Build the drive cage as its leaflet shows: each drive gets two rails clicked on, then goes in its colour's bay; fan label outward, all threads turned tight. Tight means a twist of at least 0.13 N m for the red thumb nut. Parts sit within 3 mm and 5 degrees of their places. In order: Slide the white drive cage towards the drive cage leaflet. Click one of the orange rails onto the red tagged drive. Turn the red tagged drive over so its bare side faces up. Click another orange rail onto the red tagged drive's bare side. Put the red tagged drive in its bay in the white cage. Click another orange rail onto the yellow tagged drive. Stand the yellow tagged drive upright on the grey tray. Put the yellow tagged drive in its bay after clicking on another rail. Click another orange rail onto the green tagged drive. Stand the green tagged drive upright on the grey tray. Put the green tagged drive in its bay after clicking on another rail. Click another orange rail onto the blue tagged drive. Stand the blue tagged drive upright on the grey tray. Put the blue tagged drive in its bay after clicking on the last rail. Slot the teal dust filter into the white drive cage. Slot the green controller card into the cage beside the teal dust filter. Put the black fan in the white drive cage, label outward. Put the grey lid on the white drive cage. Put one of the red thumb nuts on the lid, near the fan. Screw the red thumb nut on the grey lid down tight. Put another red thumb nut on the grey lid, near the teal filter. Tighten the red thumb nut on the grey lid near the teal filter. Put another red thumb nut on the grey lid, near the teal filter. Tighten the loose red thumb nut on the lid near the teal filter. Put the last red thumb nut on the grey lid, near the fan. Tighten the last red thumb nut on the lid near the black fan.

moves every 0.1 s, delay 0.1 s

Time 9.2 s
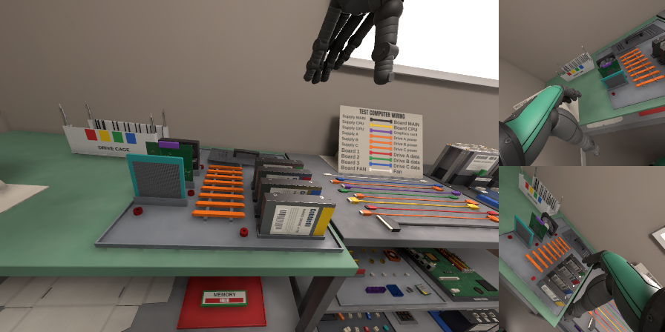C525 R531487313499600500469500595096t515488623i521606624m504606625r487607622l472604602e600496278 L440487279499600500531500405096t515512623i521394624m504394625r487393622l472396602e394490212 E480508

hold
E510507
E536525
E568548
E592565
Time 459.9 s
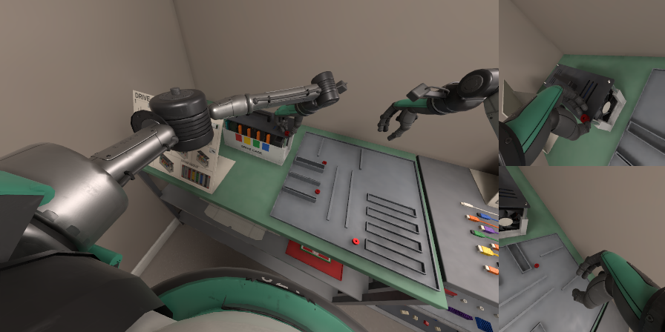C549 R611579356500600500503500600028t515525624i524568625m507568625r490540566l479539560e609561254 L538592374501600500561499421019t514471625i523436625m507438625r490460566l479461559e471541319 E517549

L499499499500485501500i500504500m500505500
L499500499500509500500i500504500m500505500e489498507
L500500499500531500500i500504500m499500500
L500500499499544500500i500504500m500500499
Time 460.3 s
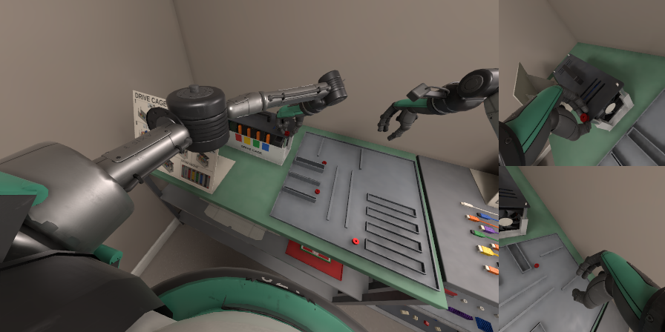C549 R611579356500600500503500600028t515525624i524568625m507568625r490540566l479539560e608561254 L537592374500600500567500426016t515472625i523440625m507442626r490460566l478461560e479538316 E517549

L500500498499552500500i500504500
L500500498500557500500i500504500
L500500498499559499500t500497500i500501500m500501500
L500500499499559499500t500492498i499503498m499503499r500500499l500500499e454500501
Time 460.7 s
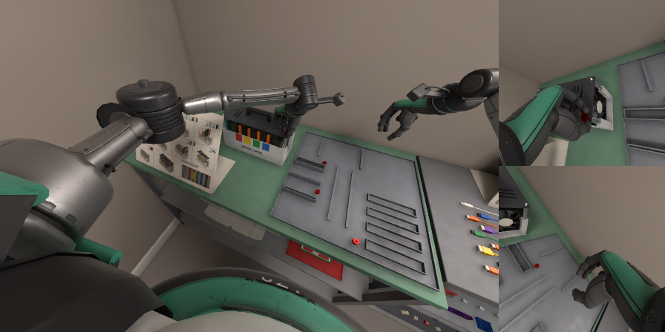C549 R611579356500600500503500600028t515525624i524568625m507568625r490540566l479539560e609561254 L538592374499600500494500400015t515472625i524443626m507441625r490460566l479461560e456539323 E517549

L500499499500554499500t501487497i499505498m499505498r500500497l501500497
L500499499500550499500t501487496i499507497m500505497
L500499499499547499500i498508497m500506498r500500497
L500499499499545499500t500490497i498509497r500500497l501500498
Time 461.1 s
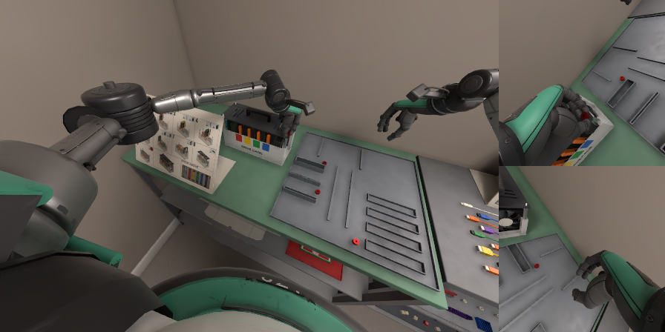C549 R611579356500600500503500600028t515525624i524568625m507568625r490540566l479539560e609561254 L538592373498600500424499435010t516467624i524442626m506443624r490460563l479461557e442539323 E517549

L500499500500544499500l501500498
L500499500500545499500r500500497l500500498
L500499500499546499500r500500497l500500498
L500499499499538499500
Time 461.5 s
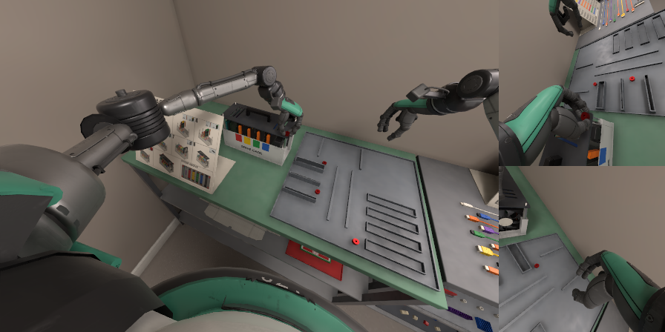C549 R611579356500600500503500600028t515525624i524568625m507568625r490540566l479539560e609561254 L538592373499600501401499488010t516467624i524442626m506443625r490460561l479461555e446543323 E517549

L500499499500520499500r500499497l500499498
L499499499500506500500t500492498i498507498m500504498l500499498
Lt500493498i499506498m500503499
Lr500499499l500499499
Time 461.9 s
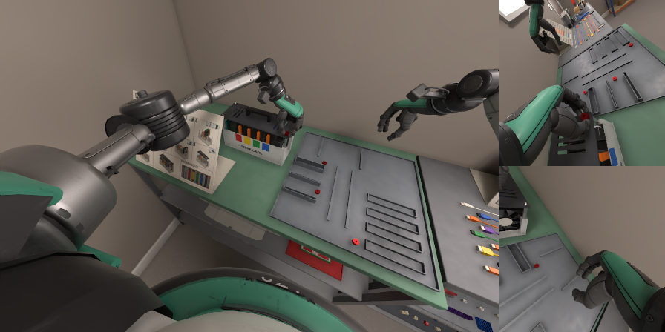C549 R611579356500600500503500600028t515525624i524568625m507568625r490540566l479539560e609561254 L538592373500600500403500523010t516468624i524442626m506444625r490459557l479460552e456543322 E517549

Lt500496499i499504499m500502499
Lt500499500i499500500m500501500r500500501l500500501
Lt500501500i500499500m500499500r500501501l500501501
Lt500501500i500499500m500499500
Lt500502500i500498500m500498500
Lt500503500i500497500m500498500
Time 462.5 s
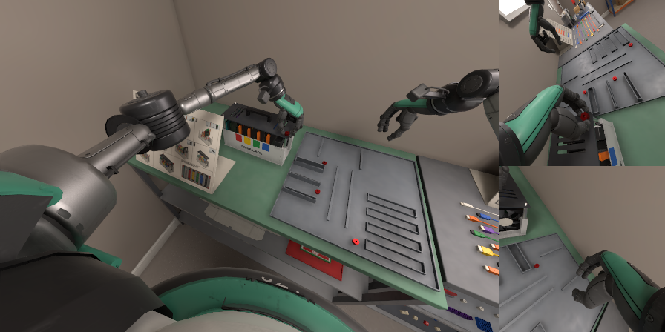C549 R611579356500600500503500600028t515525624i524568625m507568625r490540566l479539560e609561254 L538592373500600500403500523013t515469624i524440626m506442626r490459558l478460552e457543322 E517549

Lt500505500i500492499m500492499r500500502l501500502
Lt500503500i500494499m500491499l500500503
Lr500499505l500501503
Lt500499500m500498500r500500504l500500502
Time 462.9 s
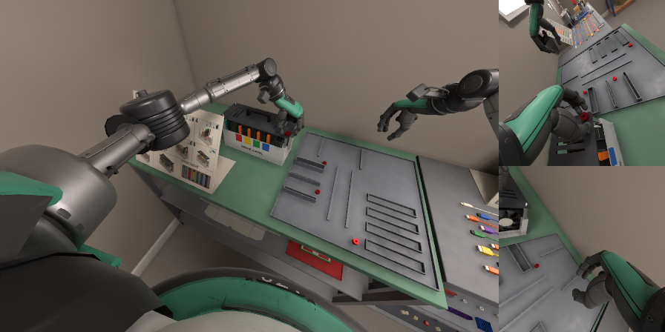C549 R611579356500600500503500600028t515525624i524568625m507568625r490540566l479539560e609561254 L538592373500600500403500523025t515473624i524434625m506433625r490459560l478460555e457543322 E517549

Ll500500502
L501499499500498500500i500501500r499500502l501500502
L501499500500483500500r499500502e479499502
L500498500500465500500r500500502l500500502
